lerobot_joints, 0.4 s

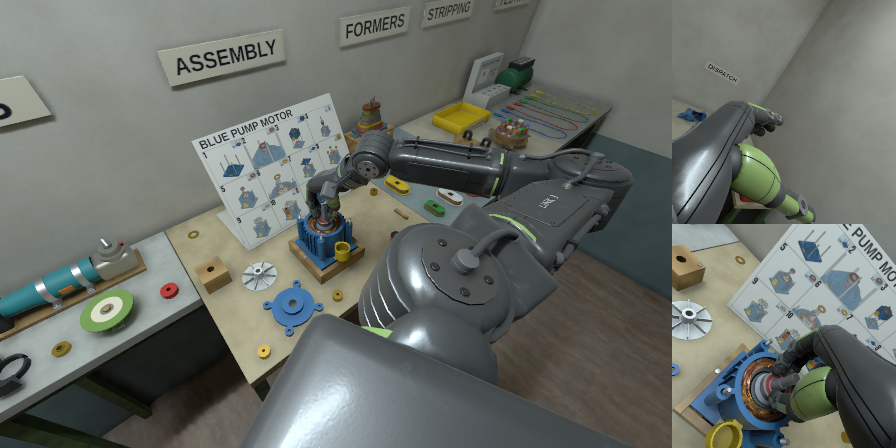R joints 103 123 -110 125 66 -51 22, 288 -508 961, 2 0 -100, 97 -23 2, 14, tips 14 31 125, 24 61 125, 7 59 124, -10 40 66, -21 39 60. L joints 12 109 28 136 43 -73 150, 430 337 1411, 95 -26 -16, -30 -91 -29, 96, tips 15 12 123, 21 -106 124, 4 -106 125, -13 -107 122, -28 -104 102. Torso joints 457. Base. Head -65 45. Camera 52 -71 1429, 30 -64 -71, -91 -43 0
{"right_j1.pos": 103.0, "right_j2.pos": 122.9, "right_j3.pos": -109.9, "right_j4.pos": 124.6, "right_j5.pos": 65.9, "right_j6.pos": -50.7, "right_j7.pos": 21.9, "right_grip.pos": 15, "right_thumb_x.pos": 14.3, "right_thumb_y.pos": 31.0, "right_thumb_z.pos": 124.7, "right_index_x.pos": 24.0, "right_index_y.pos": 61.0, "right_index_z.pos": 125.4, "right_middle_x.pos": 6.5, "right_middle_y.pos": 59.0, "right_middle_z.pos": 124.2, "right_ring_x.pos": -9.7, "right_ring_y.pos": 40.2, "right_ring_z.pos": 65.9, "right_little_x.pos": -21.1, "right_little_y.pos": 39.1, "right_little_z.pos": 59.6, "left_j1.pos": 12.0, "left_j2.pos": 108.6, "left_j3.pos": 27.7, "left_j4.pos": 136.4, "left_j5.pos": 42.9, "left_j6.pos": -73.1, "left_j7.pos": 149.8, "left_grip.pos": 100, "left_thumb_x.pos": 15.0, "left_thumb_y.pos": 12.0, "left_thumb_z.pos": 123.1, "left_index_x.pos": 21.1, "left_index_y.pos": -105.6, "left_index_z.pos": 124.2, "left_middle_x.pos": 4.0, "left_middle_y.pos": -106.2, "left_middle_z.pos": 125.3, "left_ring_x.pos": -12.6, "left_ring_y.pos": -106.9, "left_ring_z.pos": 121.5, "left_little_x.pos": -28.2, "left_little_y.pos": -104.4, "left_little_z.pos": 102.2, "t1.pos": 457.4, "forward.pos": 0.0, "left.pos": 0.0, "turn_left.pos": 0.0, "pan.pos": -64.8, "tilt.pos": 45.4}

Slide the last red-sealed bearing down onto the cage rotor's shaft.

{"right_j1.pos": 102.7, "right_j2.pos": 121.9, "right_j3.pos": -114.0, "right_j4.pos": 122.9, "right_j5.pos": 63.8, "right_j6.pos": -47.7, "right_j7.pos": 22.8, "right_grip.pos": 17, "right_thumb_x.pos": 15.5, "right_thumb_y.pos": 32.3, "right_thumb_z.pos": 124.5, "right_index_x.pos": 23.3, "right_index_y.pos": 59.6, "right_index_z.pos": 124.9, "right_middle_x.pos": 6.5, "right_middle_y.pos": 65.9, "right_middle_z.pos": 128.0, "right_ring_x.pos": -10.0, "right_ring_y.pos": 39.9, "right_ring_z.pos": 65.6, "right_little_x.pos": -20.4, "right_little_y.pos": 39.0, "right_little_z.pos": 59.5, "left_j1.pos": 10.9, "left_j2.pos": 110.1, "left_j3.pos": 28.2, "left_j4.pos": 136.1, "left_j5.pos": 42.9, "left_j6.pos": -72.8, "left_j7.pos": 151.0, "left_grip.pos": 100, "left_thumb_x.pos": 15.0, "left_thumb_y.pos": 11.9, "left_thumb_z.pos": 123.1, "left_index_x.pos": 21.1, "left_index_y.pos": -105.6, "left_index_z.pos": 124.2, "left_middle_x.pos": 4.0, "left_middle_y.pos": -106.2, "left_middle_z.pos": 125.3, "left_ring_x.pos": -12.6, "left_ring_y.pos": -106.9, "left_ring_z.pos": 121.5, "left_little_x.pos": -28.2, "left_little_y.pos": -104.4, "left_little_z.pos": 102.2, "t1.pos": 456.9, "forward.pos": -0.1, "left.pos": 0.2, "turn_left.pos": 0.0, "pan.pos": -64.8, "tilt.pos": 45.4}
